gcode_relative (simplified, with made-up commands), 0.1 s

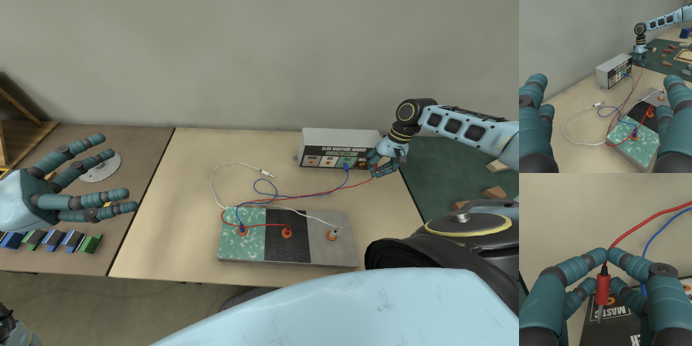R 348 -544 119, -14 11 -98, 56 83 1, 0, tips 19 -5 130, 19 8 131, -19 11 131, -19 -17 131. L 373 139 401, 30 -94 -16, -95 -30 -4, 112, tips 19 66 131, 19 -66 131, -19 -66 131, -19 66 131. Base. Camera 121 -26 650, 55 -20 -81, -34 -94 0

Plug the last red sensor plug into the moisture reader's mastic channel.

T1 G91 G1 X-0.1 Y-2.1 Z-12.4 A0.2 B0.1 C3.7 S0.1
